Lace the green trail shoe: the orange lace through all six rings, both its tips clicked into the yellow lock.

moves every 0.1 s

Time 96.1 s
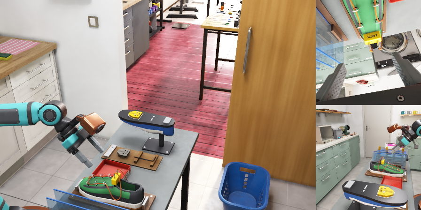C530 R443700496565573477534500594080

R496491502502500506500
hold
hold
R499499501
hold
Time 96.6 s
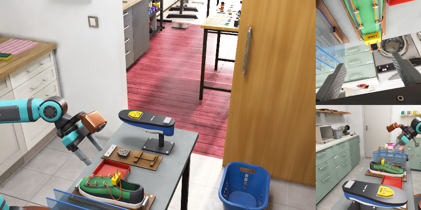C530 R442698496561576479534500594080

hold
hold
hold
hold
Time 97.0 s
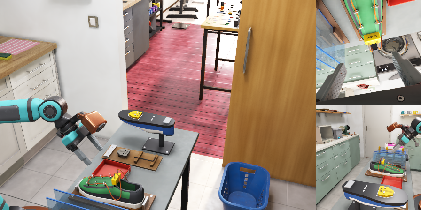C530 R442698497561576479534500594080

hold
hold
hold
hold
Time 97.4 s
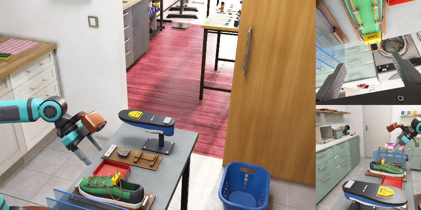C530 R442698497561576479534500594080

done
